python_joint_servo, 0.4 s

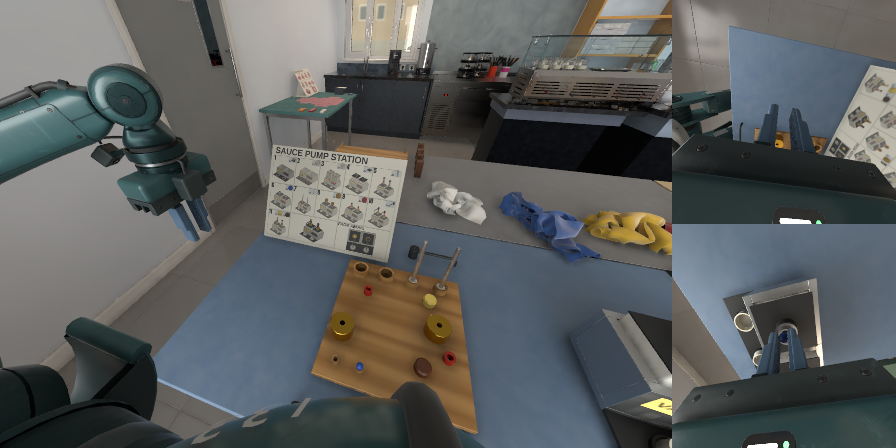R joints 120 76 -113 95 -82 95 -70, 425 -451 215, 0 0 -100, 100 -4 0, 12. L joints 120 83 -98 123 106 -106 -49, 327 352 261, 0 0 -100, 100 -4 0, 17. Torso joints 358. Base. Camera 111 26 518, 74 24 -63, 30 -95 0
right.servo_j([2.095, 1.326, -1.978, 1.661, -1.439, 1.660, -1.218])
right.gripper.move(0.012)
left.servo_j([2.088, 1.440, -1.702, 2.154, 1.845, -1.848, -0.861])
left.gripper.move(0.017)
torso.move(0.358)
base.move(0.000, 0.000, 0.000)

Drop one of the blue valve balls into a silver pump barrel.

right.servo_j([2.078, 1.325, -1.975, 1.595, -1.459, 1.652, -1.283])
right.gripper.move(0.000)
